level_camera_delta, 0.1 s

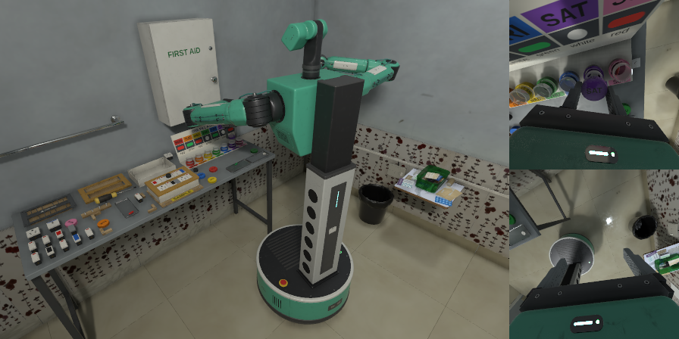R 367 530 1670, 0 100 0, 87 0 49, 110. L -177 758 1647, 1 100 0, 95 -1 30, 47. Base. Camera 1605, -2 53 85, 100 3 0

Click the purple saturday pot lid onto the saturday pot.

R500500500 L499503504500501500491 B500500500
